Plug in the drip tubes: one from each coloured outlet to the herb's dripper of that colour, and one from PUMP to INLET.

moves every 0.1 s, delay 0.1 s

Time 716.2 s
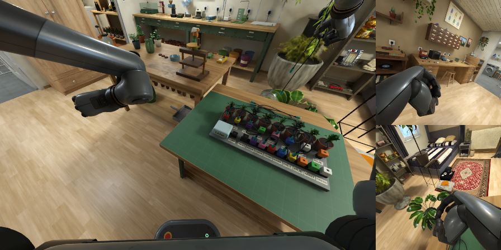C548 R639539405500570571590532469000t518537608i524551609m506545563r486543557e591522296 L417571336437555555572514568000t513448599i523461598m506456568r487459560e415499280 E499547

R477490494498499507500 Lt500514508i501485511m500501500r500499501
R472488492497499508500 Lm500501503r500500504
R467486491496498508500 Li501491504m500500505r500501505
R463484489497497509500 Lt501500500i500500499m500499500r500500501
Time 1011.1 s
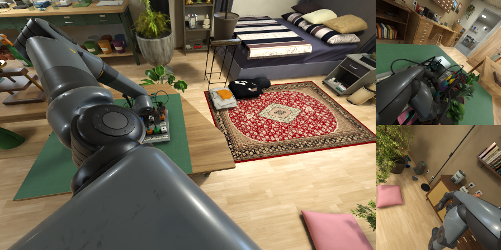C555 R621586235500600500557500418028t517516608i527577609m506544575r487540567e603515172 L400641358427548549543476587000t514464607i525444610m506455563r486457556e420539330 E543554

Lt504489495i499512492
Lt504487494i499514491
Lt505486493i499515490
Lt505484492i499516489
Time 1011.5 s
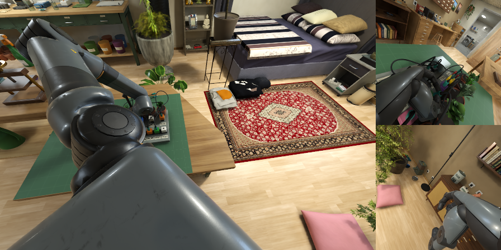C555 R621586235500600500557500418028t517516608i527577609m506544575r487540567e603515172 L400641358427548549543476587000t515464607i525444610m506455563r486457556e420539330 E543554

Lt505485493i499515490
L501503500t505487494i499514491
L501502499t504488495i499513492
L501502499t504489495i499512492
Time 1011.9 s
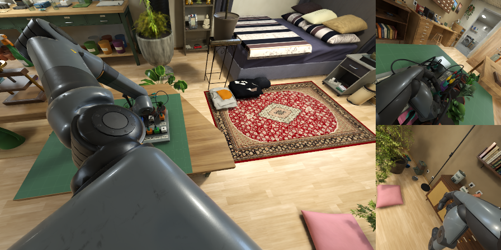C555 R621586235500600500557500418028t517516608i527577609m506544575r487540567e603515172 L400641358427548549543476587000t515464607i525444610m506455563r486457556e420539330 E543554

L502502498
L503502497t504490496i499511493
L503502497
L503502497
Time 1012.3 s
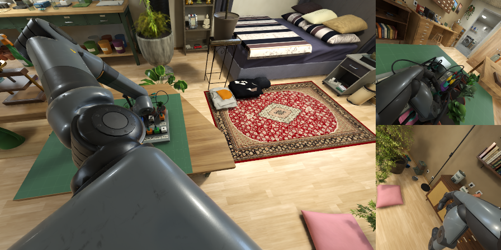C555 R621585235500600500557500418028t517516608i527577609m506544575r487540567e603515172 L400641357427547549543476587000t515464607i525444610m506455563r486457556e420539330 E543554

L503502497
L503502497t504490496
L503502497i499510493
hold
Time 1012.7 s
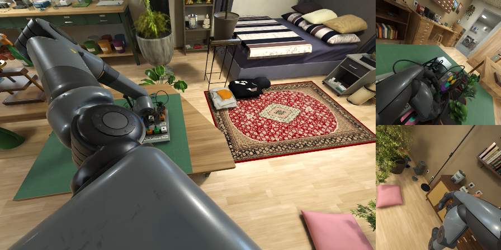C555 R621585235500600500557500418028t517516608i527577609m506544575r487540567e603515171 L401641356427547549543476587000t515464607i525444611m506455563r486457556e420539330 E543554

hold
hold
L501503499
hold
